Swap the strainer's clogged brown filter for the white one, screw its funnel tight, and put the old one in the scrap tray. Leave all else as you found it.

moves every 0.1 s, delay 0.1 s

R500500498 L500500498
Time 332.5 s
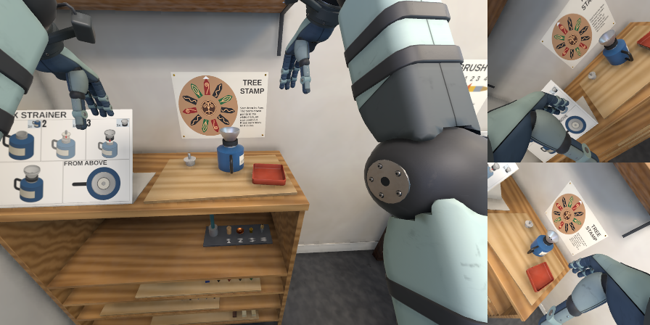C528 R531506350500600501477499597081t513490603i518589604m503590605r489590602e546521281 L434518331500600501523501403081t513510603i518411604m503411605r489410602e452520257 E487527

Re499496495
Re499488487 L500500499
R500500498e500481481 Le500492499
Re502477479 L500500498e500487498
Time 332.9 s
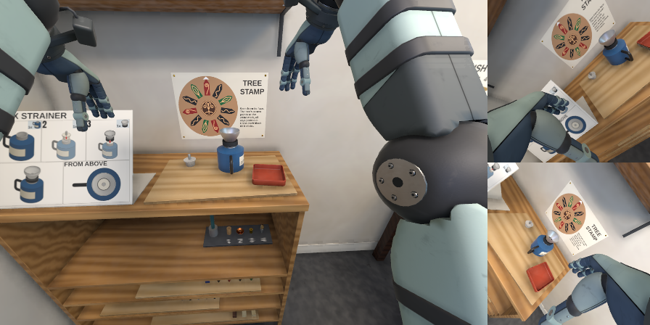C528 R531508350500600500478500597081t513490603i518589604m503590605r489590602e546519278 L434519331500600501523501403081t513510603i518411604m503411605r489410602e452521257 E487527

Re504476480 Le498485497
Re505476483 Le497484498
Re505478486 Le495484499
Re505481489 Le494485500
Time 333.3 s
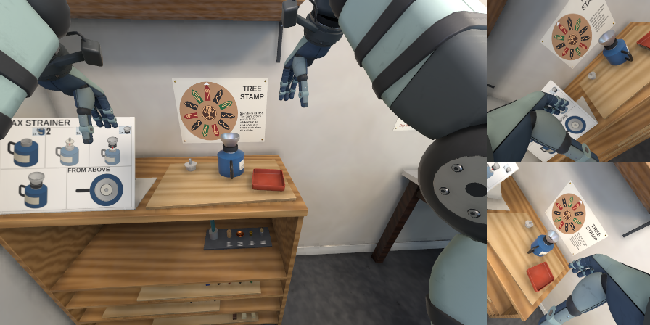C528 R531514350500600500478500597081t513490603i518589604m503590605r489590602e548515270 L434525331500600501523501403081t513510603i518411604m503411605r489410602e452520256 E487527

R499499498e505484492 L500500498e493488500
Re504489495 L500499498e494492501
Le496495501
hold
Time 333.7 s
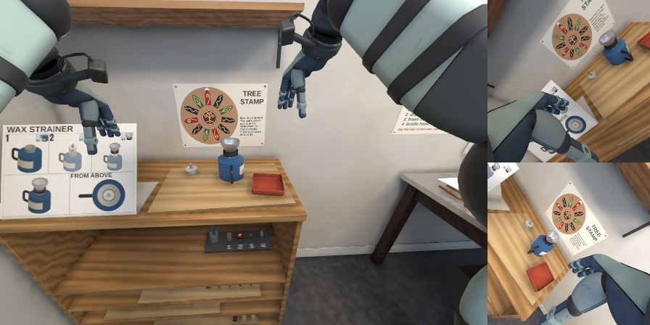C528 R531518349500600501478499597081t513490603i518589604m503590605r489590602e550513265 L434530331500600501523501403081t513510603i518411604m503411605r489410602e449519255 E487527

hold
hold
hold
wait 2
R500500499
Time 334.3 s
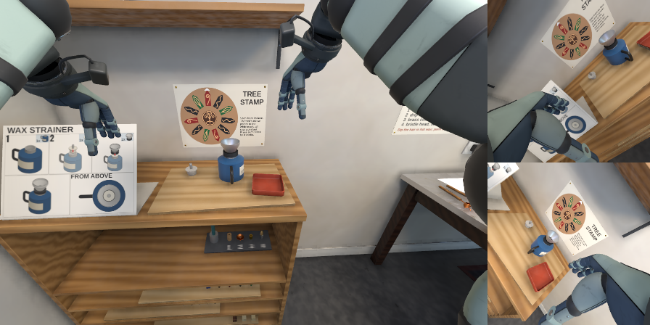C528 R531519349500600501478499597081t513490603i518589604m503590605r489590602e550512265 L434530331500600501523501403081t513510603i518411604m503411605r489410602e449519255 E487527

Re501496500 L500500499e496497502
L500501499e491494500
Re504490497 Le486490496
Re505490497 Le483489493
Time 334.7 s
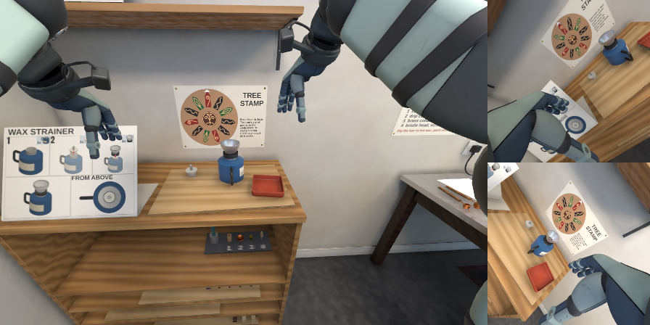C528 R531521350500600500478500597081t513490603i518589604m503590605r489590602e551512264 L434532331500600501523501403081t513510603i518411604m503411605r489410602e447519255 E487527

Re505488496 Le481488492
R500500498e506487497 L500500498e479488493
Re507485497 Le478487494
R500500499e508484499 Le478487495
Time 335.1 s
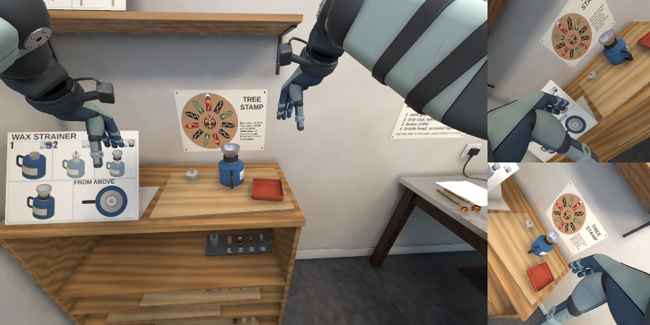C528 R531525349500600501478499597081t513490603i518589604m503590605r489590602e553512262 L434537331500600501523501403081t513510603i518411604m503411605r489410602e439519251 E487527

Re510484502 Le479487496
Re512484504 Le479487497
Re513483504 Le480487498
Re514482504 Le481487499
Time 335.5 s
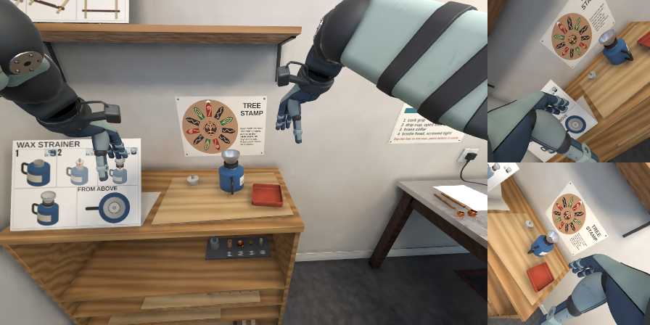C528 R531533350500600501478499597081t513490603i518589604m503590605r489590602e557512261 L434544331500600501523501403081t513510603i518411604m503411605r489410602e430520249 E487527

Re514482504 Le482487499
Re514482504 L500500498e483487500
R500500498e514482503 Le485487500
Re513482503 Le486487501
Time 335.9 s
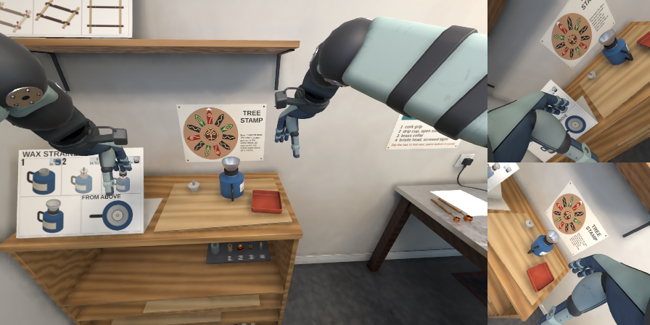C528 R531541350500600501478499597081t513490603i518589604m503590605r489590602e564513262 L434553331500600501523501403081t513510603i518411604m503411605r489410602e422523248 E487527

Re512482503 Le487487502
Re511482504 Le488487502
Re510482504 Le489487502
Re509483505 Le489487502
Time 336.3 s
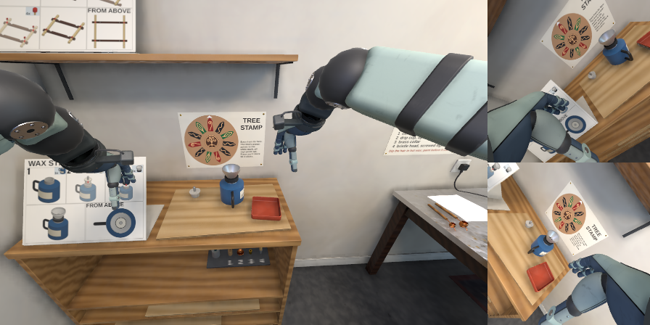C528 R531550349500600501478499597081t513490603i518589604m503590605r489590602e569514263 L434562331500600501523501403081t513510603i518411604m503411605r489410602e416526248 E487527

Re509483505 Le490487503
Re508483505 Le491487503
Re507483505 Le491487503
Re507483506 L500499498e492488504
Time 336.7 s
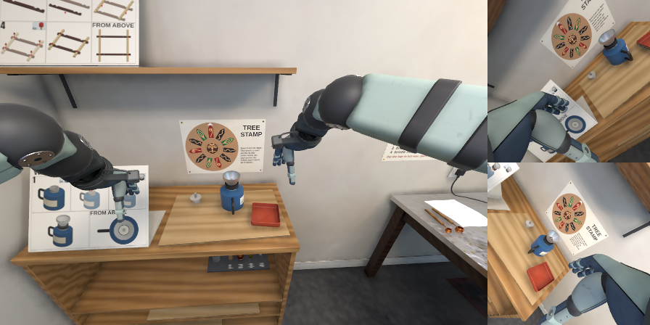C528 R531559350500600501478499597081t513490603i518589604m503590605r489590602e573515265 L434571331500600501523501403081t513510603i518411604m503411605r489410602e412529248 E487527

Re506483506 Le492487504
Re506483506 Le493487504
R500499498e505483507 Le493487504
R500499498e505483507 Le494487505
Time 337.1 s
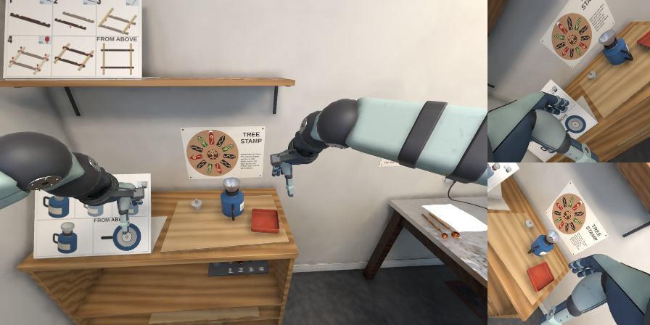C528 R531568349500600501478499597081t513490603i518589604m503590605r489590602e576517266 L434580331500600501523501403081t513510603i518411604m503411605r489410602e408533249 E487527

Re504483507 Le494487505
Re504484508 Le495488505
Re503484508 Le495488505
R500499499e502486507 Le496489505
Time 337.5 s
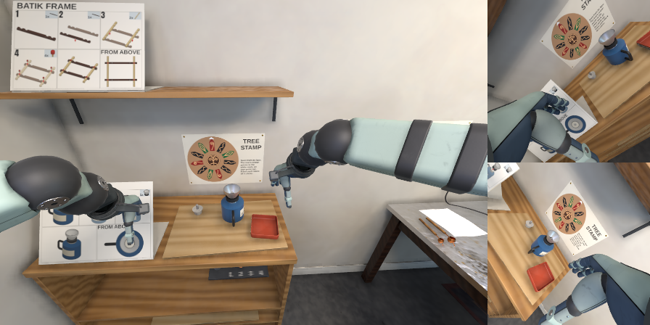C528 R531577349500600501478499597081t513490603i518589604m503590605r489590602e578519269 L434589331500600501523501403081t513510603i518411604m503411605r489410602e406536250 E487527

Re501489506 Le497492504
Re501491505 L500499498e498493504
Re501492505 Le498494503
R501498498e500493505 Le499495503
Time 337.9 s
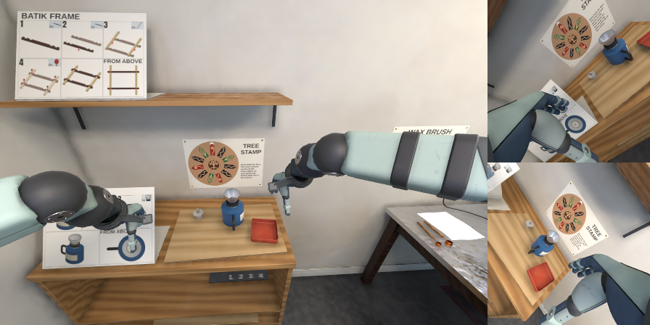C528 R531583349500600501478499597081t513490603i518589604m503590605r489590602e579520271 L434595331500600501523501403081t513510603i518411604m503411605r489410602e404538252 E487527

Re500494504
L501498499
hold
R500499499e499498503 Le500499502
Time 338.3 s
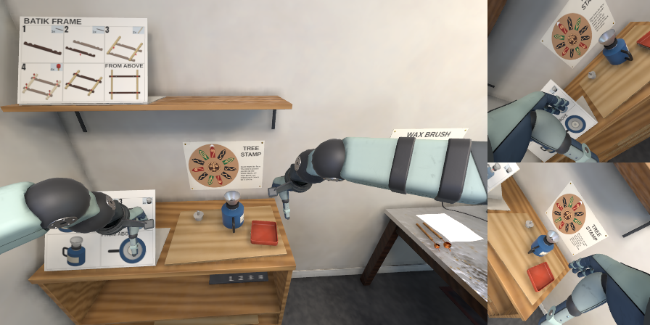C528 R531586349500600501478499597081t513490603i518589604m503590605r489590602e580520272 L434598331500600501523501403081t513510603i518411604m503411605r489410602e403539252 E487527

hold
hold
hold
hold
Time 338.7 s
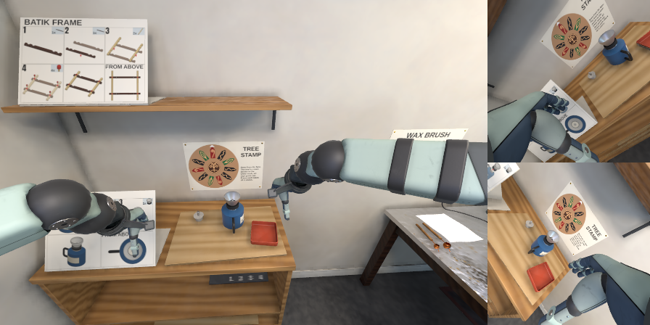C528 R531587349500600500478500597081t513490603i518589604m503590605r489590602e580520272 L434598331500600501523501403081t513510603i518411604m503411605r489410602e403539252 E487527

hold
B503498506
B508493517
B515488530
B521483542
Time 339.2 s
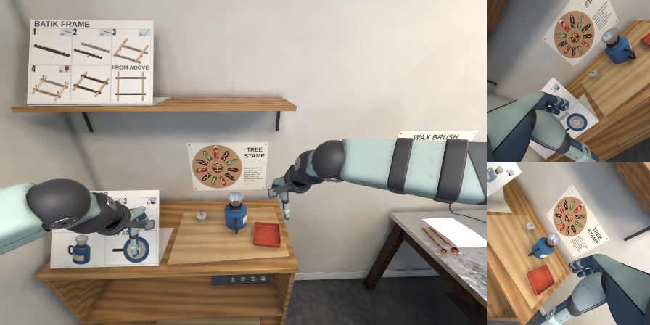C527 R531586350500600501478499597081t513490603i518589604m503590605r489590602e580520272 L434598332500600501523501403081t513510603i518411604m503411605r489410602e404539254 E487527

B528479554
B532476563
B536473570
B538472575
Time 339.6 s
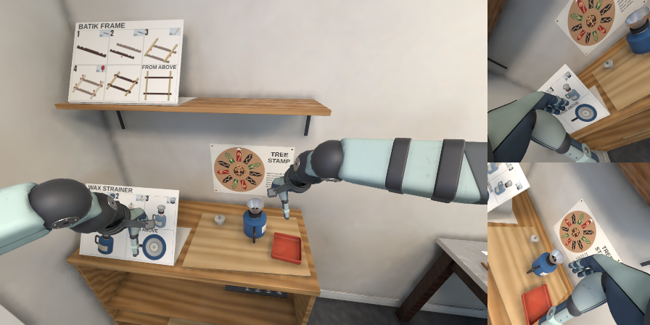C528 R531587350500600500478500597081t513490603i518589604m503590605r489590602e580520269 L434599331500600501523501403081t513510603i518411604m503411605r489410602e403539253 E487527

B540471579
B540471578
B539472575
B537473571
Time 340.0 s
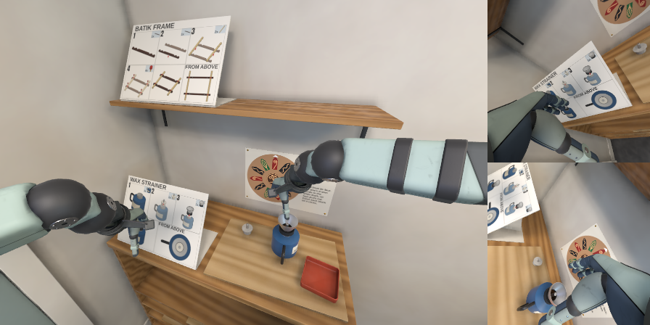C528 R531587349500600500478500597081t513490603i518589604m503590605r489590602e580520268 L434598331500600501523501403081t513510603i518411604m503411605r489410602e403539253 E487527

B533476564
B528479556
B522483545
B516487533
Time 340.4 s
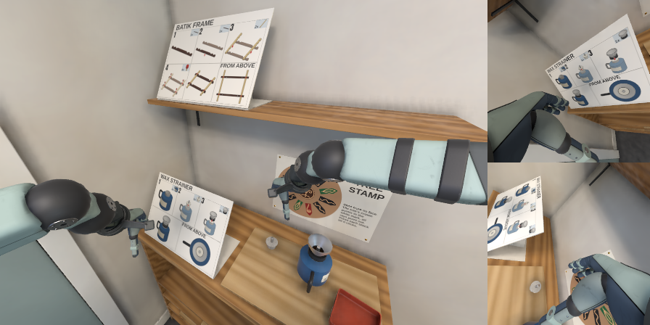C528 R531587349500600500478500597081t513490603i518589604m503590605r489590602e580520268 L434598330500600501523501403081t513510603i518411604m503411605r489410602e403539252 E487527

B510492520
hold
hold
hold
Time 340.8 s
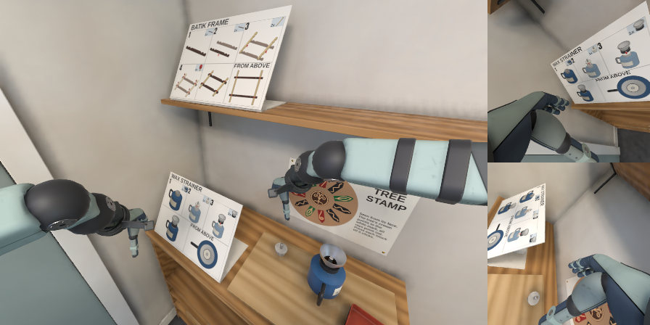C528 R531587349500600500478500597081t513490603i518589604m503590605r489590602e580520271 L435598330500600501523501403081t513510603i518411604m503411605r489410602e403539251 E487527

hold
hold
hold
hold
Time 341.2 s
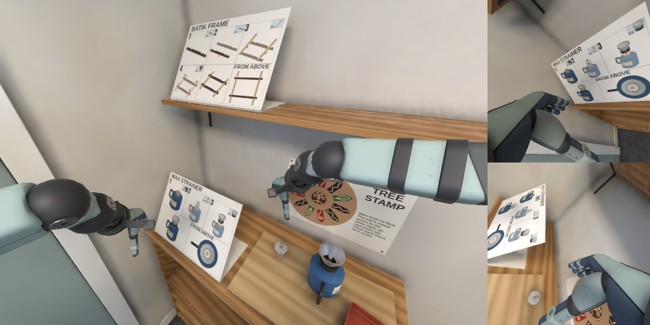C527 R531587349500600501478499597081t513490603i518589604m503590605r489590602e580520272 L434598331500600501523501403081t513510603i518411604m503411605r489410602e403539253 E487527

hold
hold
L500499498 E496503
E476519
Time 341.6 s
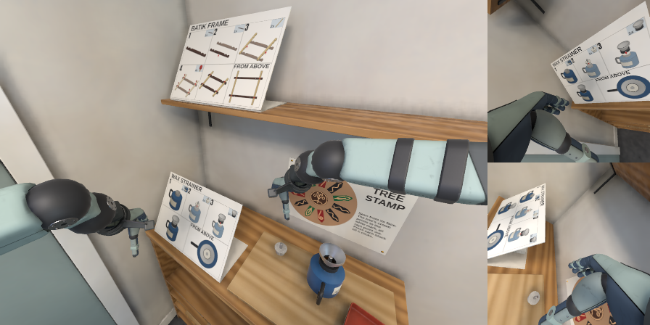C528 R531587349500600501478499597081t513490603i518589604m503590605r489590602e580520272 L434598331500600501523501403081t513510603i518411604m503411605r489410602e403539252 E487527

E445544
E415569
E399583
E403579
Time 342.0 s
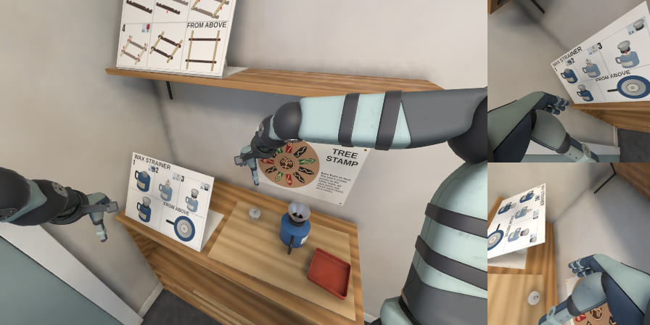C538 R501582353500600500456500590081t513490603i518589604m503590605r489590602e567515290 L412594314500600501545501411081t513510603i518411604m503411605r489410602e400534230 E474538

E429558
hold
hold
hold
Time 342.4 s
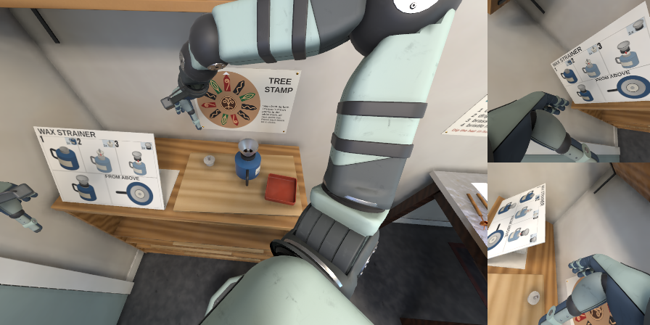C552 R464576350500600500432499573081t513490603i518589604m503590605r489590602e545510308 L390588286500600501569501428081t513510603i518411604m503411605r489410602e403529202 E457552

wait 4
Rt500499500i500502500
Rt500493497i500508496m500505498r500502499
Rt500486493i500515492m500511494r500508496
Rt499483489i500519487m500517488r500512493
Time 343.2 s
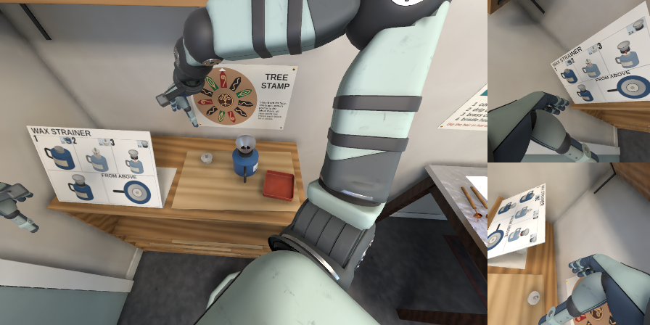C553 R463576350500600500431500572081t513488603i518590604m503591605r489590602e545509309 L390588285500600501570501428081t513510603i518411604m503411605r489410602e403529201 E456552

Rt500486489r500518488
Rt499492493i500509492m500509493r500513490
Rt501496496i500504496m500506496r500508493
Rt501498498r500503497
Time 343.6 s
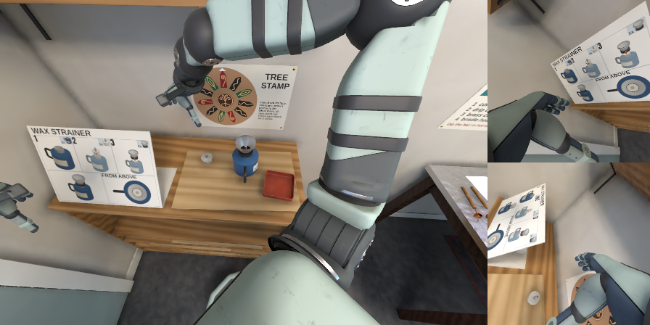C553 R463576350500600500431500572081t512470591i518608592m503607593r489608591e545509309 L390588285500600501570501428081t513510603i518411604m503411605r489410602e403529201 E456552

Rt501500499i500499500m500501499r500500499
R506503501500509500500t499501500m500499500
R513508503500524500500t500501500
R519512505500536500500t500502502r500498502
